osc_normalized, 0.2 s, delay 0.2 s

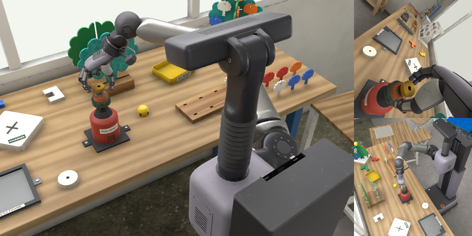R 529 66 189, 0 0 -100, 46 89 0, 48, tips 19 7 104, 20 68 105, 5 68 105, -9 34 55. Base. Camera -339 426 853, 61 -45 -65, -59 -81 0

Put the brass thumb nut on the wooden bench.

[0.000, 0.000, 0.000, 0.000, 0.000, 0.000, 0.16, -0.004, 0.050, 0.000, -0.002, -0.060, -0.001, 0.005, -0.058, 0.000, 0.000, 0.000, 0.000, 0.000, 0.000, 0.000]
